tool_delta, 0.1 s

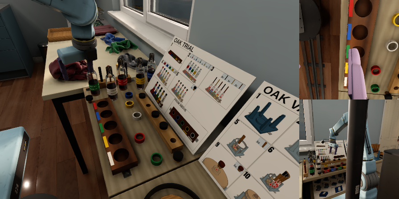R -204 256 513, -13 98 16, 76 0 65, 71. Base. Camera 477, 1 60 80, 100 -1 0

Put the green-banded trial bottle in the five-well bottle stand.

R539517506491506537465 B500500500
